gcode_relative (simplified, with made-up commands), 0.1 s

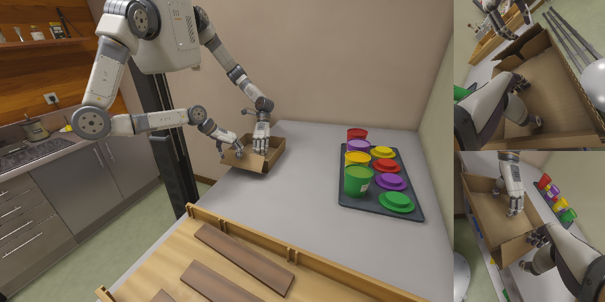R 304 -136 89, 1 1 -100, 91 40 1, 45, tips 15 16 125, 21 76 126, 4 78 126, -12 78 121, -28 80 110. L 383 44 16, 1 0 -100, -1 100 0, 78, tips 16 0 125, 21 -92 125, 4 -93 124, -13 -94 121, -27 -94 107. Base. Camera 609 -816 512, -37 80 -48, 93 36 -13

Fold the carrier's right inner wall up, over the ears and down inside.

T1 G91 G1 X1.6 Y-1.1 Z-0.5 A0.5 B-0.9 C3.8 S45.8
T2 G91 G1 X0.0 Y0.0 Z0.0 A0.0 B0.0 C0.0 S76.3
